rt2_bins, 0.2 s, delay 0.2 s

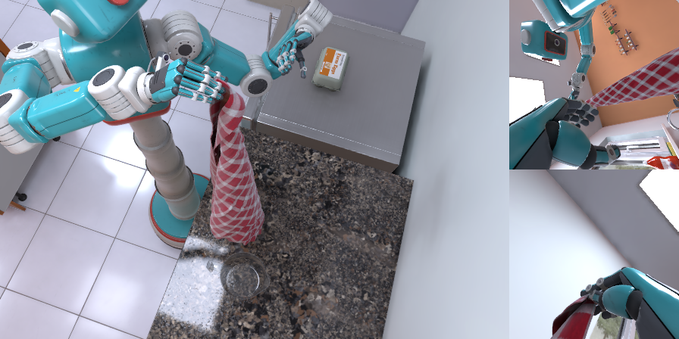R 318 179 1660, 41 89 -18, 10 15 98, 0, tips 9 37 80, 16 33 83, 3 27 82, -8 28 81, -18 30 72. L 164 363 1400, 97 -15 -18, 4 86 -51, 41, tips 10 -6 82, 14 -56 82, 2 -56 83, -8 -57 80, -18 -58 72. Camera 614 129 2122, -34 12 -93, 27 96 3

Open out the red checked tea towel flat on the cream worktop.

0 124 133 128 135 139 171 255 128 128 128 128 128 128 128 128 128 128 128 128 128 128 128 128 128 128 128 128 128 92 128 128 128 128 128 128 128 128 128 128 128 128 128 128 128
